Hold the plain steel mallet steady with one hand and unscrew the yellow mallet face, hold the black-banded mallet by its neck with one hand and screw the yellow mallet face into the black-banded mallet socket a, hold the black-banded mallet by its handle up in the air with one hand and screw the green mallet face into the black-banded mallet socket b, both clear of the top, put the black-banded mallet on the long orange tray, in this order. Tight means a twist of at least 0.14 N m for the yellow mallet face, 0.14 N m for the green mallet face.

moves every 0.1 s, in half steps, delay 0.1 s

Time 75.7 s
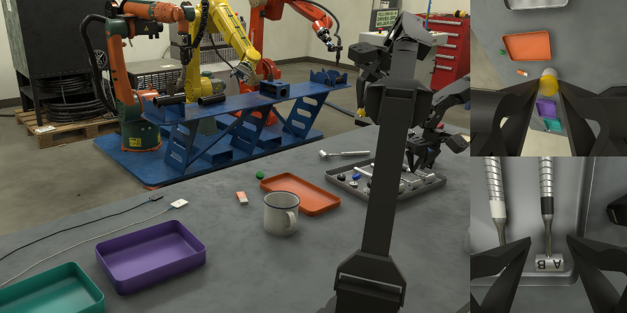C523 R641642552497600502586502551046 L574577490470595504541517410023

R496508497501500502500
hold
hold
hold
R498498496501500502460
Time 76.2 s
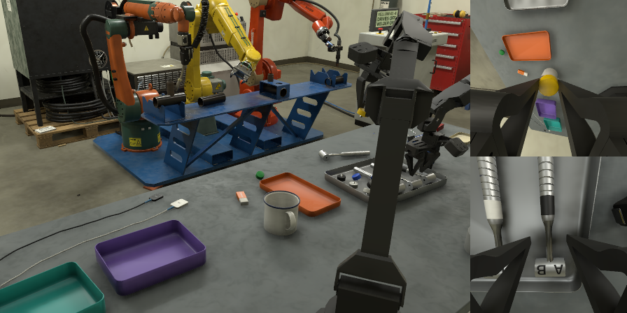C523 R641644552497600502586502550046 L574577490470595504541517410023

R498498496501500502460
R498498496501500502460
hold
hold
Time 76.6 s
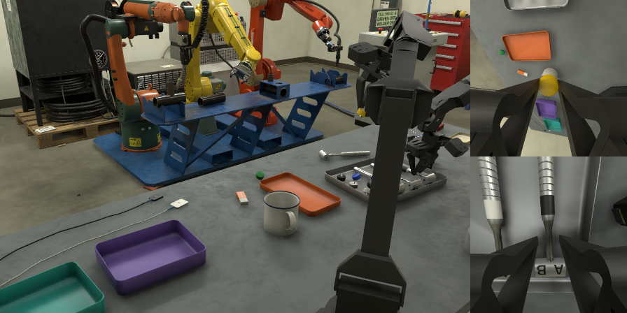C523 R641644552497600502587502550027 L574577490470595504541517410023

hold
hold
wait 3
R496474497499498503500
R495450494498500505500
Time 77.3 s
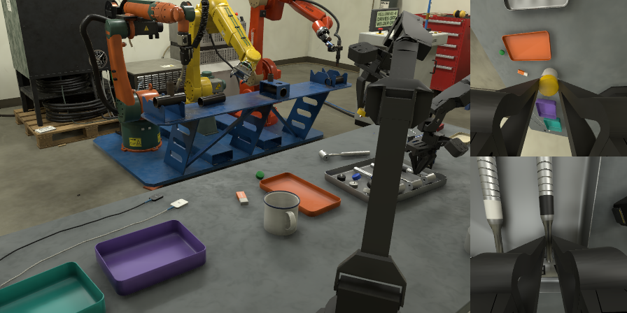C523 R641644552497600503587502550007 L574577490470595504541517410023

R487426484494506505500
R473408469488516508500
R457400446478534509500
R449400425468548507500
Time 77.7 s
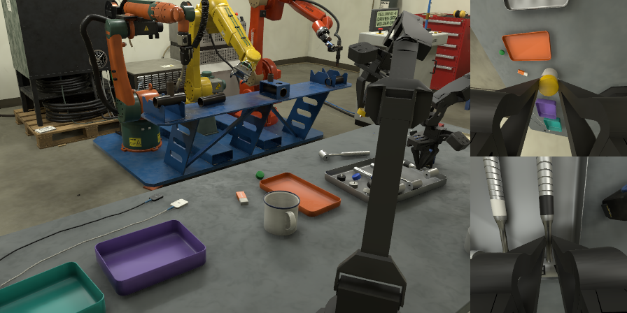C523 R642638551498600500588501547007 L574577490470595504541517410023

R439406410461560502500
R434414401455564496500
R433420397452568493500
R433426397450568489500
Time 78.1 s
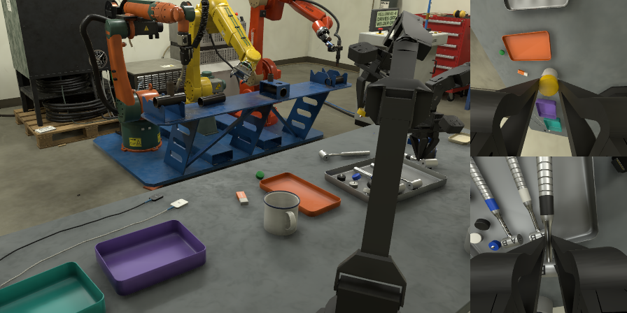C523 R635626539497599483598506517007 L574577490470595504541517410023

R430428396447568489500
R425432396446566487500
R422438398445564485500
R421442401445564480500
